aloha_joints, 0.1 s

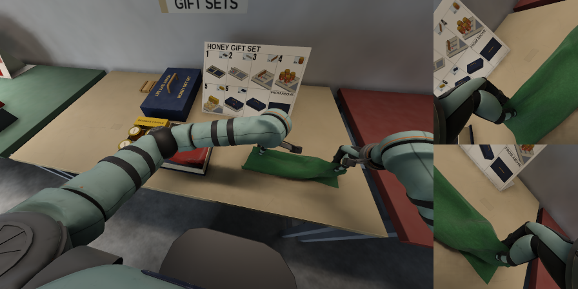R joints 26 52 -7 124 84 -118 78, 457 -300 64, -16 0 -99, 99 -3 -16, 0, tips 12 30 105, 19 41 105, 5 42 105. L joints 72 17 -57 97 80 -126 121, 475 -59 64, -16 1 -99, -99 4 16, 0, tips 13 -28 104, 17 -40 105, 4 -39 105. Torso joints 201. Base. Camera 163 17 511, 56 16 -82, 22 -97 -4
[1.265, 0.289, -1.003, 1.700, 1.396, -2.197, 2.112, 0.00, 0.013, -0.028, 0.104, 0.017, -0.040, 0.105, 0.004, -0.039, 0.105, 0.446, 0.909, -0.124, 2.163, 1.458, -2.063, 1.363, 0.00, 0.012, 0.030, 0.105, 0.019, 0.041, 0.105, 0.005, 0.042, 0.105, 0.201, 0.000, 0.000, 0.000]

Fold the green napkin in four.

[1.255, 0.266, -1.000, 1.605, 1.306, -2.086, 1.979, 0.00, 0.015, -0.049, 0.096, 0.016, -0.027, 0.099, 0.004, -0.034, 0.101, 0.456, 0.866, -0.140, 2.085, 1.376, -2.013, 1.294, 0.00, 0.015, 0.052, 0.096, 0.016, 0.029, 0.099, 0.004, 0.036, 0.102, 0.202, 0.000, 0.000, 0.000]
